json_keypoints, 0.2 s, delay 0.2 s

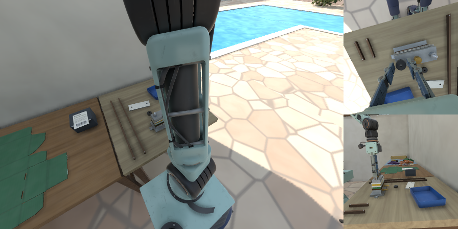R 387 -161 148, 0 1 -100, -2 100 1, 43. Camera -16 94 625, 54 -34 -77, -54 -84 0
{"arm": {"points": [386.9, -162.5, 267.8, 387.8, -192.7, 147.5, 386.7, -129.8, 148.1]}}

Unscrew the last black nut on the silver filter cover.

{"arm": {"points": [387.5, -162.6, 267.7, 389.9, -183.6, 147.5, 385.4, -138.9, 148.0]}}
